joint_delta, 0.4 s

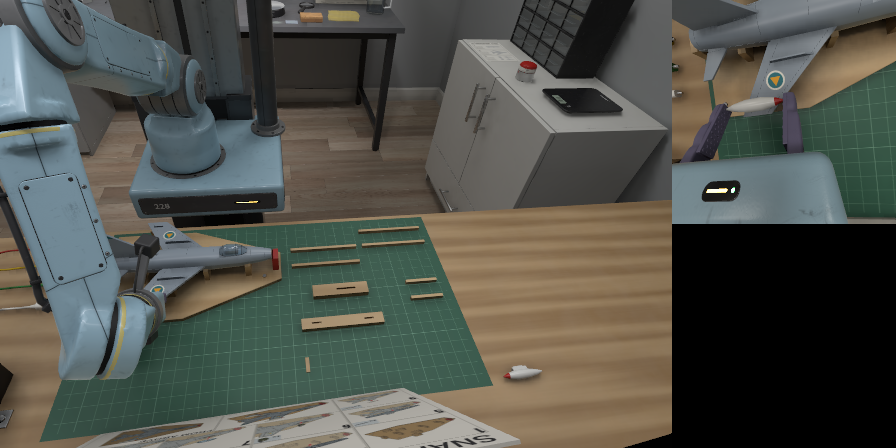R joints 9 52 15 96 -38 97 -20, 470 5 59, -72 -2 -69, -3 100 0, 65. Torso joints 525. Base. Camera 852 205 583, -70 14 -70, 14 99 6

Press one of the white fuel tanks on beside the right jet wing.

R500509500498503491502490
